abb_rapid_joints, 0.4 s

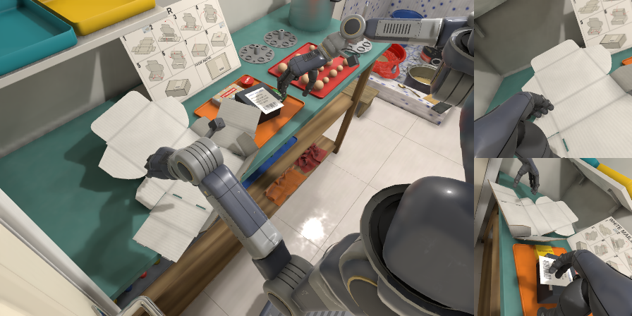R joints 88 82 -102 95 117 -45 -54, 455 -337 946, 10 10 -99, 71 69 14, 57, tips 15 11 124, 24 83 125, 6 83 125, -10 40 66, -21 39 60. L joints -13 22 5 100 0 -79 18, 547 105 926, 8 -23 -97, -99 -10 -6, 88, tips 15 5 124, 21 -98 125, 4 -99 125, -12 -99 122, -28 -99 105. Torso joints 606. Base. Camera 162 411 1544, 36 -54 -76, -82 -58 2
T_ROB_R: MoveAbsJ [87.6,82.5,-101.9,94.5,117.0,-45.3,-53.6], vmax, fine, tool0;
T_ROB_R: g_MoveTo 56.9;
T_ROB_R: Set_thumb [14.9,11.0,124.4];
T_ROB_R: Set_index [23.9,83.0,125.5];
T_ROB_R: Set_middle [6.2,82.8,125.4];
T_ROB_R: Set_ring [-9.9,40.4,66.1];
T_ROB_R: Set_little [-21.4,38.7,59.9];
T_ROB_L: MoveAbsJ [-13.1,22.1,4.9,100.0,-0.1,-79.5,17.8], vmax, fine, tool0;
T_ROB_L: g_MoveTo 88.0;
T_ROB_L: Set_thumb [14.9,4.6,124.4];
T_ROB_L: Set_index [20.7,-98.1,125.1];
T_ROB_L: Set_middle [3.9,-98.7,125.3];
T_ROB_L: Set_ring [-12.3,-98.7,121.6];
T_ROB_L: Set_little [-28.3,-99.1,105.2];
Set_torso [605.6];
Set_base [0.0,0.0,0.0];

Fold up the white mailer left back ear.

T_ROB_R: MoveAbsJ [87.7,82.4,-101.9,94.4,117.0,-45.4,-53.7], vmax, fine, tool0;
T_ROB_R: g_MoveTo 57.0;
T_ROB_R: Set_index [23.9,83.2,125.5];
T_ROB_R: Set_middle [6.1,83.0,125.4];
T_ROB_R: Set_ring [-9.9,40.5,66.1];
T_ROB_R: Set_little [-21.2,38.6,59.9];
T_ROB_L: MoveAbsJ [-8.1,20.9,8.2,101.3,6.0,-79.1,11.8], vmax, fine, tool0;
T_ROB_L: g_MoveTo 88.6;
T_ROB_L: Set_thumb [15.1,5.2,123.8];
T_ROB_L: Set_index [20.7,-98.2,125.1];
T_ROB_L: Set_middle [3.9,-98.9,125.3];
T_ROB_L: Set_ring [-12.2,-98.9,121.6];
T_ROB_L: Set_little [-28.2,-99.1,105.2];
